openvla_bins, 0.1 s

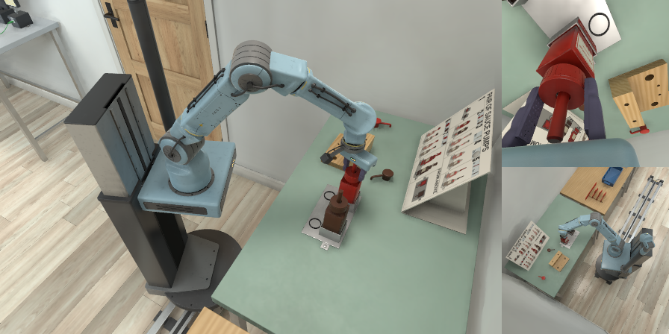R 300 2 1053, 5 70 72, -64 -53 56, 48. Base. Camera 925, -4 -70 -72

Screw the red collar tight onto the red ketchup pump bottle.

131 127 129 129 156 157 136 128 128 128
